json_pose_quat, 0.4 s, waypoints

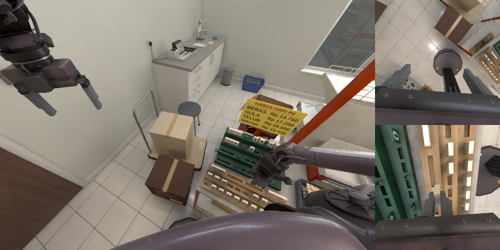R 264 -415 131, 0 0 -100, -76 65 0, 11. L 474 227 596, 0 0 -100, 0 -100 0, 110. Base. Head -14 48. Camera 130 -20 828, 65 -16 -74, -24 -97 0
{"right": {"position": [0.264, -0.415, 0.131], "rotation": [0.001, -0.416, 0.909, 0.002], "gripper": 0.011}, "left": {"position": [0.474, 0.227, 0.596], "rotation": [0.000, -1.000, 0.000, 0.001], "gripper": 0.110}, "base": [0.000, 0.000, 0.000], "head": [-0.239, 0.836]}

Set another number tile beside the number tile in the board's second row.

{"right": {"position": [0.373, -0.510, 0.197], "rotation": [0.000, -0.416, 0.909, 0.003], "gripper": 0.000}, "left": {"position": [0.475, 0.227, 0.596]}}
